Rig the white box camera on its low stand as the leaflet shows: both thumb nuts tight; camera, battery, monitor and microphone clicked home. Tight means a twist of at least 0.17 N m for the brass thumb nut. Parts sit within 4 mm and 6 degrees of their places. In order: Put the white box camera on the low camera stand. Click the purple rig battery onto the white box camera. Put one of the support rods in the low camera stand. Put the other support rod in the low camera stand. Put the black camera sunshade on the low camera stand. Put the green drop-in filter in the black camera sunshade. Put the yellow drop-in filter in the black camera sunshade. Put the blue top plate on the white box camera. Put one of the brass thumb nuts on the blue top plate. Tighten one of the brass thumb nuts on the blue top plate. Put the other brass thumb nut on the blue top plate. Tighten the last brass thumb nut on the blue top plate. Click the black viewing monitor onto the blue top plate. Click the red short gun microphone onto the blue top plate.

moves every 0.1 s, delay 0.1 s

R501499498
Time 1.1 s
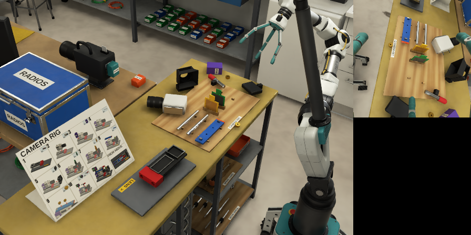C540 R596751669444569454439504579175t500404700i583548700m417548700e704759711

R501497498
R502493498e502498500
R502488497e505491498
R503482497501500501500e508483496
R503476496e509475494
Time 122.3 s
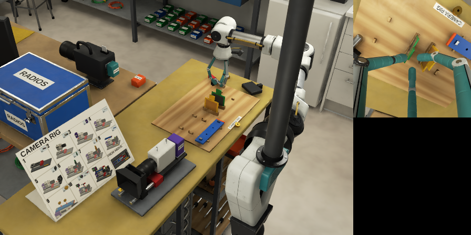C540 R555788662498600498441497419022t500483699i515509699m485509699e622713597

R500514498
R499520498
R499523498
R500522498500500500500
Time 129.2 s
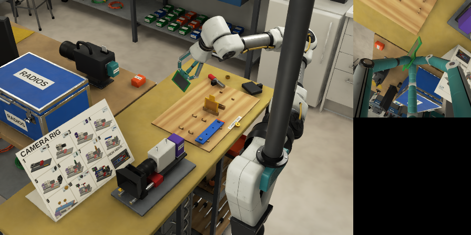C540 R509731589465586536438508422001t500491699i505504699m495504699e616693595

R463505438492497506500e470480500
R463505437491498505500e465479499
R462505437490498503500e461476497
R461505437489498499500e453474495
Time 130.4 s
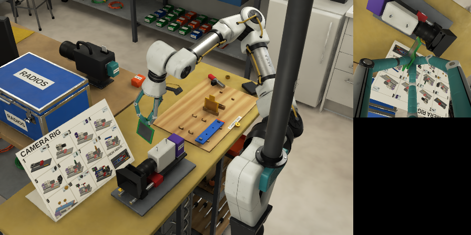C540 R475747534485599505439495421001t500491699i505504699m495504699e559672583

R470536455495500484500
R476533464496500488500
R484530474498500491500
R491523485
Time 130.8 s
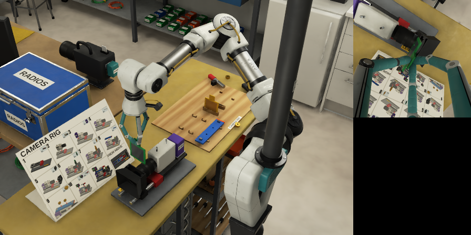C540 R467758521501600500438501421001t500491699i505504699m495504699e540676575

R497516492
hold
R501503498
hold
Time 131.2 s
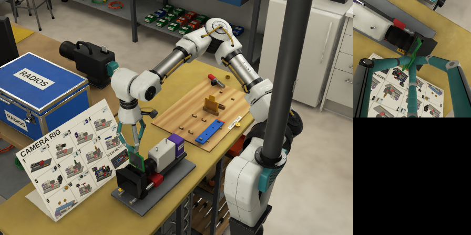C540 R467762520503600500438502421001t500491699i505504699m495504699e537678574

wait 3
R500500498500499500500
R499501497
R499503497501498500500
R498505496501497500500
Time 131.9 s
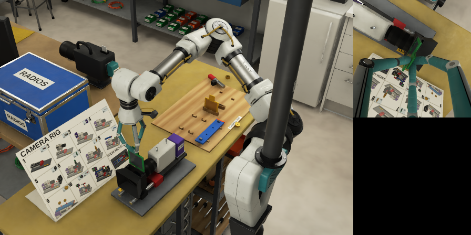C540 R466762520503600500439501421001t500491699i505504699m495504699e537678574

R499506497
R499506497
R500505498501500501500
R500504498
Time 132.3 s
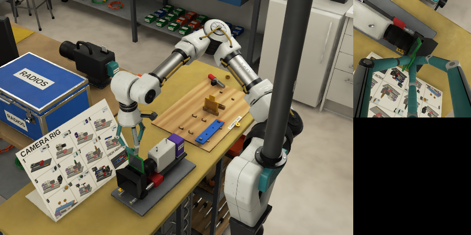C540 R466765519503600501441502419001t500491699i505504699m495504699e536679574

hold
hold
hold
R501499499
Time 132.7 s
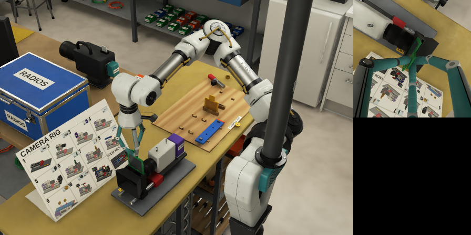C540 R466766519502600501440502420001t500491699i505504699m495504699e536679574

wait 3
R500502498
R500506498t499508498i491493496m508496497e500502501
R501513499e499505502
R501519499e499508504
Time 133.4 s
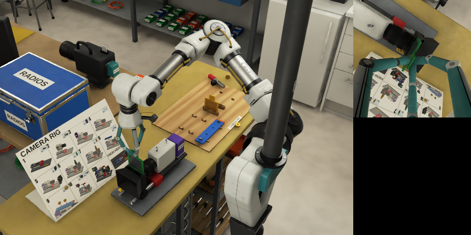C540 R466767519502600501440502420001t500491699i505504699m495504699e536680574

R501524499499500501500i492493496m509493495e498511505
R501526499
R501527499
R501526499t499508497m509495496
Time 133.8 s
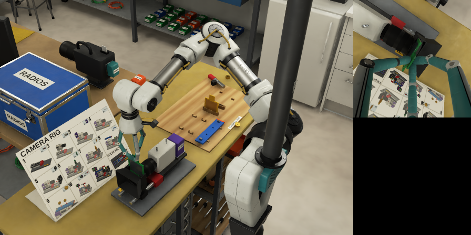C540 R466774519501600500440501420001t500491700i505504699m496503699e535683575

R501524498500500501500
R501520498
R501514498
R500508499
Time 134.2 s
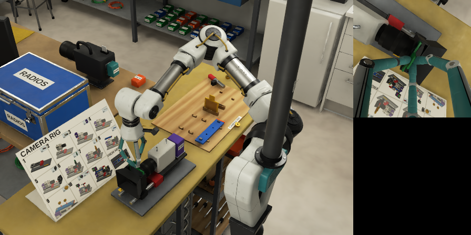C540 R466782519501600500440501420001t500491699i505504699m496504699e534687576

R500504498
hold
Rt499508497i492492495
Rt499508497i493492496m509494496
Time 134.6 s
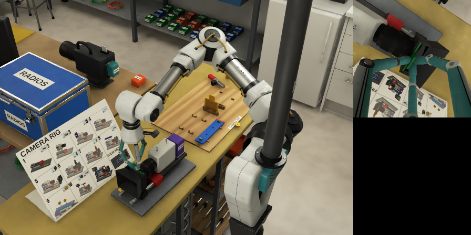C540 R466783519500600500440501420001t500491699i505504698m496504699e533687577

hold
hold
hold
hold
R501500499
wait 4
Rt500504499i496496498m505497498
Rt500500501i500500501m500500501
Rt500499500i501500500m499500500
Rt500499500i501501500m499501500
Rt500498499i502501499m498501499
Rt500498500i503501500m497501500
Rt500494500i506503500m493504500
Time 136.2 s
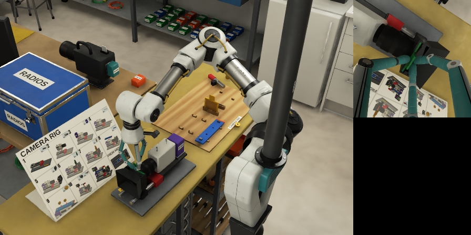C540 R466784519500600500440501420007t500488699i507505698m493505699e533687577

Rt500496500i506503501m493503500
hold
hold
R500497499
